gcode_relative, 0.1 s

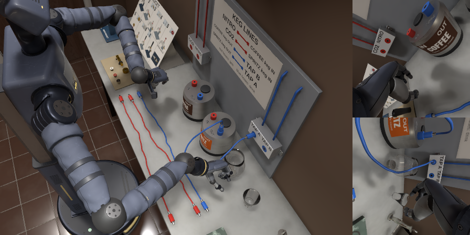R 581 -433 1064, 38 -61 -69, 78 62 -12, 21, tips 15 22 124, 15 73 125, 6 44 74, -10 41 66, -21 39 60. L 470 158 1011, -4 35 -94, -96 -26 -6, 21, tips 15 -22 124, 15 -73 125, 7 -43 74, -10 -40 66, -21 -39 60. Base. Camera 276 -844 2180, 15 55 -82, 96 -27 0

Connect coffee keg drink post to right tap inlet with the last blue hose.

T1 G91 G1 X-9.2 Y-3.8 Z-12.9 A1.0 B-0.6 C-3.8 S21.3
T2 G91 G1 X-12.8 Y9.4 Z-8.3 A2.9 B1.3 C-0.3 S21.3
